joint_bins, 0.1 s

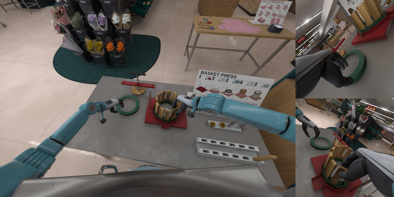R joints 40 58 -67 116 36 -42 53, 425 -180 166, -3 26 -97, 96 29 5, 7, tips 15 35 124, 24 57 125, 6 57 125. L joints 24 26 -33 72 65 -35 -42, 519 176 53, 17 -16 -97, -72 66 -23, 36, tips 15 -22 124, 24 -72 125, 7 -72 125. Torso joints 407. Base. Head -3 53. Camera 112 -4 695, 60 -3 -80, -5 -100 0

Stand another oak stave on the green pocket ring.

127 128 128 127 127 129 128 0 128 128 128 128 128 128 128 128 128 128 128 128 128 128 128 128 95 128 128 128 128 128 128 128 128 128 128 128 128 128 128 128
